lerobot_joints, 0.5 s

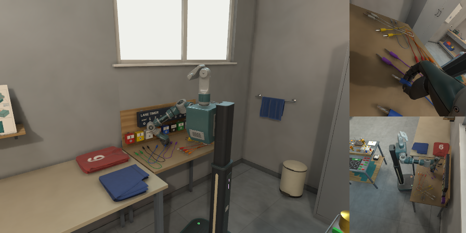R joints 87 16 -123 66 -76 98 17, 524 -160 825, 5 -16 -99, -83 -55 5, 10, tips 15 37 122, 23 61 125, 6 62 124, -10 43 56, -22 42 51. Torso joints 706. Base. Camera -601 1145 1556, 59 -76 -26, -79 -61 0
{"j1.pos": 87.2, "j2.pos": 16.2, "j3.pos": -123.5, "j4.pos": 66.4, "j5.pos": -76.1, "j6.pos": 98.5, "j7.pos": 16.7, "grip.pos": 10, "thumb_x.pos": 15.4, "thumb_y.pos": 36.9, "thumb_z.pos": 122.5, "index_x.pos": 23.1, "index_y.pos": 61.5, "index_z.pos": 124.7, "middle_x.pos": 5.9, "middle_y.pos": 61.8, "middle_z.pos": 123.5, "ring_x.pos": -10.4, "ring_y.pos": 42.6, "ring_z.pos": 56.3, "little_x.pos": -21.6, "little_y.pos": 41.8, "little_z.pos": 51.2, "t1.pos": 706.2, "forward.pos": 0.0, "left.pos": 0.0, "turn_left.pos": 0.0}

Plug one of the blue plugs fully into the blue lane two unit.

{"j1.pos": 99.1, "j2.pos": 23.5, "j3.pos": -124.2, "j4.pos": 84.0, "j5.pos": -80.4, "j6.pos": 97.7, "j7.pos": 15.1, "grip.pos": 0, "thumb_x.pos": 16.1, "thumb_y.pos": 46.3, "thumb_z.pos": 120.0, "index_x.pos": 22.6, "index_y.pos": 55.4, "index_z.pos": 123.0, "middle_x.pos": 6.1, "middle_y.pos": 57.1, "middle_z.pos": 121.7, "ring_x.pos": -10.7, "ring_y.pos": 42.9, "ring_z.pos": 56.0, "little_x.pos": -21.2, "little_y.pos": 41.7, "little_z.pos": 51.2, "t1.pos": 706.5, "forward.pos": -0.1, "left.pos": -0.1, "turn_left.pos": 0.0}
